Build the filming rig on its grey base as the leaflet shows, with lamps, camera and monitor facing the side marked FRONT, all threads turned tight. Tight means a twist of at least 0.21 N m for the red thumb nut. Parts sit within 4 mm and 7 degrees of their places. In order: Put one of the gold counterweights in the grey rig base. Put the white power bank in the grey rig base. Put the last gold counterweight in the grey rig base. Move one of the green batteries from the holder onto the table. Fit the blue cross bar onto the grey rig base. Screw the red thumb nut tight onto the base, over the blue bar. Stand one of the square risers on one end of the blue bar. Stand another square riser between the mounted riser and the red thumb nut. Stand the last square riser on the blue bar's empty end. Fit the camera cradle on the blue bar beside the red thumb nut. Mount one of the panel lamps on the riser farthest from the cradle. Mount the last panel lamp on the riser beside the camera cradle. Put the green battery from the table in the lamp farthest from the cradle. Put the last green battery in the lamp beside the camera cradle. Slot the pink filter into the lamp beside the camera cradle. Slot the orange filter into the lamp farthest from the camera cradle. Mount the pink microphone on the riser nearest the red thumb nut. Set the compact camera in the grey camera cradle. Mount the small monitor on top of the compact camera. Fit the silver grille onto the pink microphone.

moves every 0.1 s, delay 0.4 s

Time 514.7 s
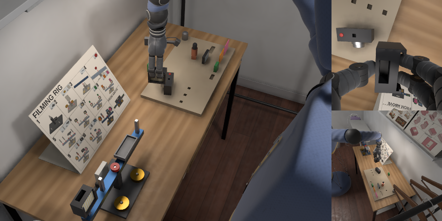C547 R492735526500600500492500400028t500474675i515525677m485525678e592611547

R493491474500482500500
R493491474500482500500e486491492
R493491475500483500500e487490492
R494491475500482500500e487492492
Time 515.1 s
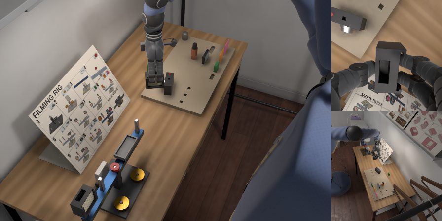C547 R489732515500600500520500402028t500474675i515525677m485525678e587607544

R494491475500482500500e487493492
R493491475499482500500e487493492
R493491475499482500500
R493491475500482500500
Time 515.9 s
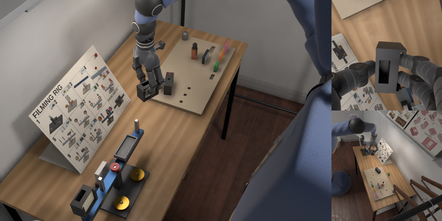C547 R483726494500600500569500427028t500474675i515525677m485525678e575598536

R489489460500483500500e476488481
R488491455500487500500
R488495456499492500500
R491502469499496500500
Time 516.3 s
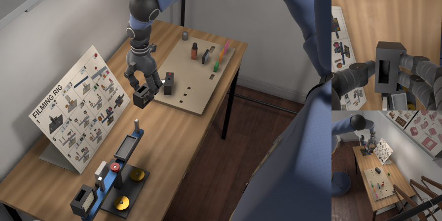C547 R479722481500600500586500449028t500474675i515525677m485525678e567593530

R495508484
R499506494
hold
hold
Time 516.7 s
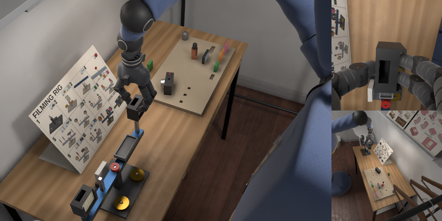C547 R474720464500600500592500461028t500474675i515525677m485525678e556591523

hold
R500499498
hold
R500500499
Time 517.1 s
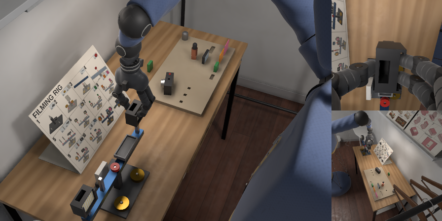C547 R474722463500600499592500461028t500474675i515525677m485525678e555593523

R500500499
hold
hold
R500499498501499500500
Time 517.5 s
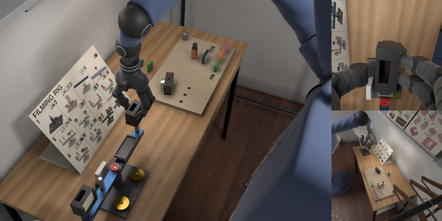C547 R474722463500600499592500461028t500474675i515525677m485525678e555593523

R500501499501499499500
R501503499
R501504499500500499500
R501504499
R500503498
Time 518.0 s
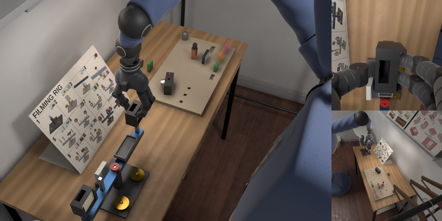C547 R474723463500600500592500462028t500474675i515525677m485525678e554593522

R500503498e497502499
R500504498
R500504498
R501504499
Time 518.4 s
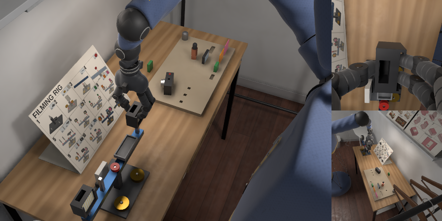C547 R474725463502600500592498462028t500474675i515525677m485525678e553594522

R501503499
R500503498
R500503498
R500503498i500485495m500486496
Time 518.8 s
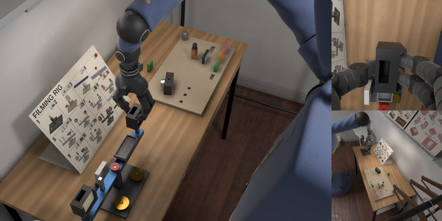C547 R474728463502600500592498462028t500474675i515525677m485525678e552595522

R500503499
R500502499
R500499498
R500498498
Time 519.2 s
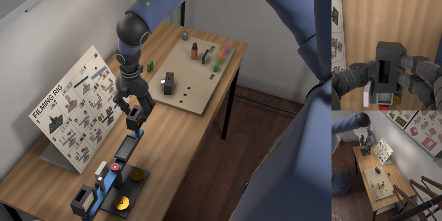C547 R474730463502600500592498462028t500474675i515525677m485525678e551596522

hold
hold
hold
hold
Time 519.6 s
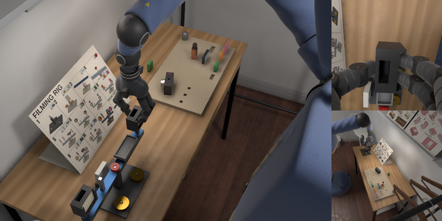C547 R474730463502600500592499462028t500474676i515525677m485525678e551597522

R501499499t500511496i500490497m500491497
Rt500503499i500498499m500498499
R500499499t500499500i500501500m500501500
Rt500498500i500502500m500502500
Rt500497500i500503500m500503500
Rt500497500i500504500m500504500
Rt500497500i500503500
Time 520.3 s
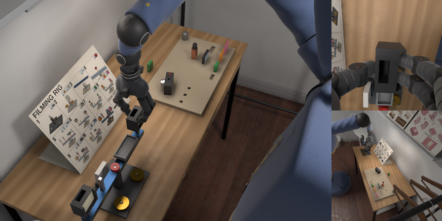C547 R474730463502600500592499462031t500473676i515526677m485526678e551597523

Ri500503500m500503500
Rt500498500m500502500
hold
Rt500499500m500501500
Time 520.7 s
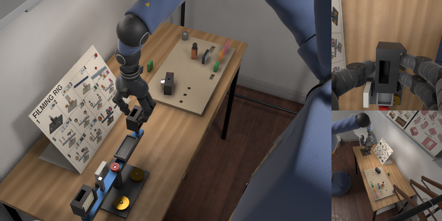C547 R474730463502600500592499462038t500469676i515530678m485530678e551597523

Rt500499501
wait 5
R500491498
R501482500t500505500i500497501m500496500
R501474510i500496501m500495500
R502472523t500505500i500496500
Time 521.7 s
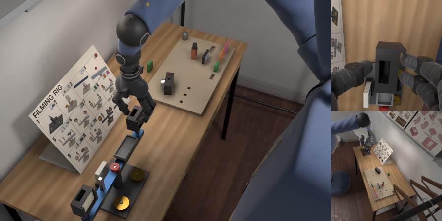C547 R474730463502600500592499462042t500467677i515531678m485532678e551597523

R503485538t500504500i500495500m500495500e524494511
R504503547t500503499i500497499m500498500
R503514551t500509497i500493498m500494498
R503517551t500503500i500498500m500499500
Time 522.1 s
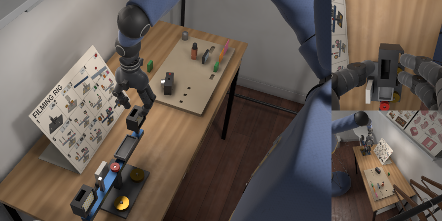C547 R474720469501600500592499462034t500471677i515528678m485528678e558592524

R503517550t500507498i500495499m500495499e516514515
R504517549t500499501i500500501m500500501e514513513
R504517548501501501500t500496501i500501501m500501501e514514513
R504518549e515518515
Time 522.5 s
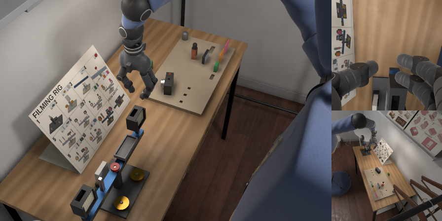C547 R476725491502600499592498462022t500478675i515523677m485523677e567596531

R504518551e515531520
R503518550i500501500e513531518
R503519550501501501500e509523512
R503517549e508520510
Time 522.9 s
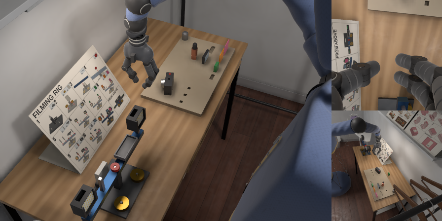C547 R478733514501600499592498461025t500476676i515523678m485523678e574601537

R503516548e509529513
R504517549e507530512
R504518551e503524508
R503518550501501501500e498517504
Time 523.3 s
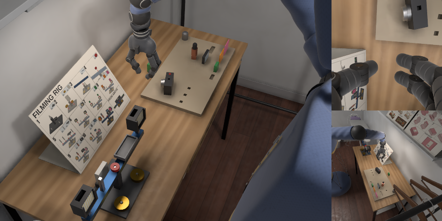C547 R479742537501600499592499461027t500475676i515524678m485524678e579612543

R503518549e499525506
R503517549e498532507
R503519547
R502519542
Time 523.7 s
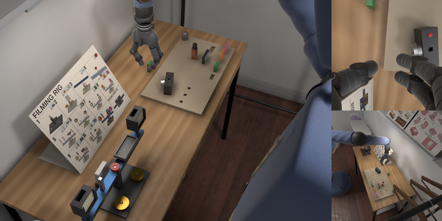C547 R481750560501600499592499460027t500475676i515524678m485524678e581622547

R501515529
R501511515
R500504505
R500500500
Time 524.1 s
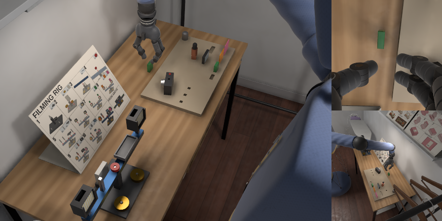C547 R482759581501600499592499460027t500475676i515524678m485524678e579632549

hold
hold
R500503498
R500508498
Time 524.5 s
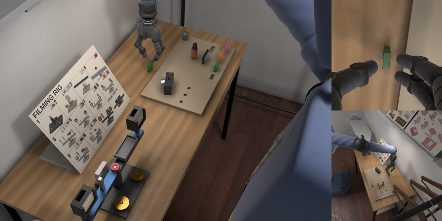C547 R482763585500600499592500460027t500475676i515524678m485524678e578635549

R500514499
R500518499e495521501
R500516498e498523502
R500511498e498517501
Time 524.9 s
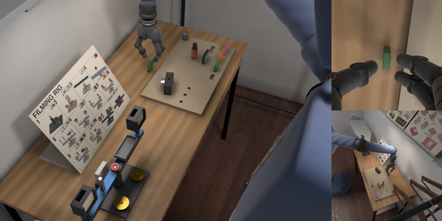C547 R482766585500600500592500460027t500475676i515524678m485524678e578636549

R500503499e497510500
hold
hold
Rt500504500i500496500m500496500
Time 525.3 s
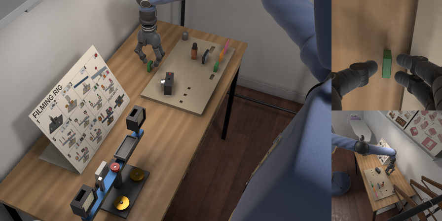C547 R482773585500600500592500460027t500475676i515524678m485524678e578643550

Ri500495500m500495500
Rt500504500i500495500m500495500
Rt500504500i500495500m500495500
Rt500504500i500495500m500495500
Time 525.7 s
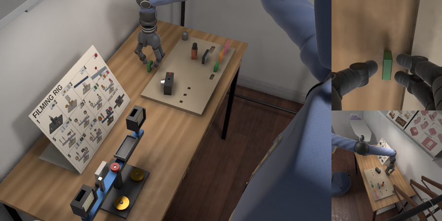C547 R482773585500600500592500460026t500475676i515523678m485523678e578643550

Rt500504500i500495500m500495500
Rt500504500i500495500m500495500
Rt500501500i500499500m500499500
Rt500507497i500494497m500494497
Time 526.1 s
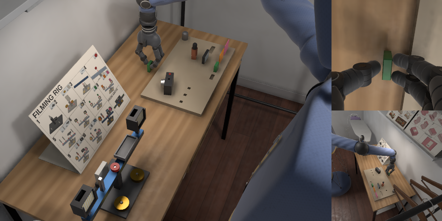C547 R482773585500600500592500460014t500481676i515517678m485517678e578643550

Rt500514494i500489495m500489495
Rt500519491i500485493m500485493
Ri500486494m500486494
hold
Rm500486494
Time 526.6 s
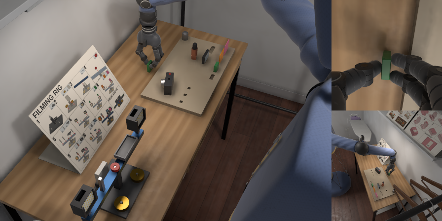C547 R482773585500600500592500460010t500482676i515515678m485515678e578643550

Ri500486494
hold
hold
R500492496
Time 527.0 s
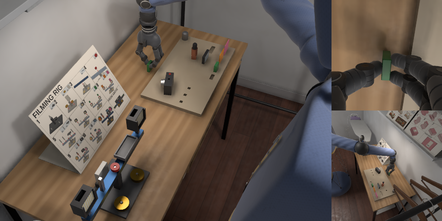C547 R482773585500600500592500460008t500483676i515514678m485514678e578643550

R499485492
R496480478
R493479463
R491479454
R490480451
R490482450
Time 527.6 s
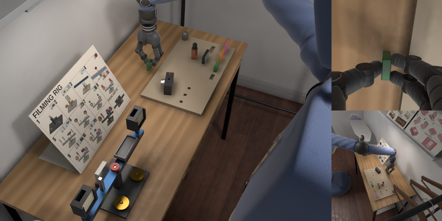C547 R481768581500600500591500460008t500483676i515514678m485514678e579640550

R489481449e490490495
R490481450
R490481450
R490482449
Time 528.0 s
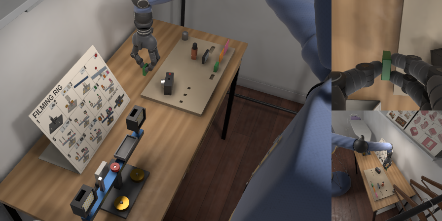C547 R477760561500600500591500460008t500483676i515514678m485514678e580636550

R490482449
R489481449e483489491
R489482450e479476486
R490482450e478476485
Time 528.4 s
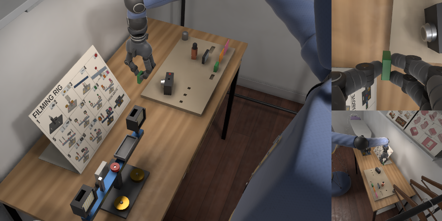C547 R472751536500600501591500460008t500483676i515514678m485514678e576631547

R490481450e480485487
R490481450499499500500
R491482450
R491482450e477489485
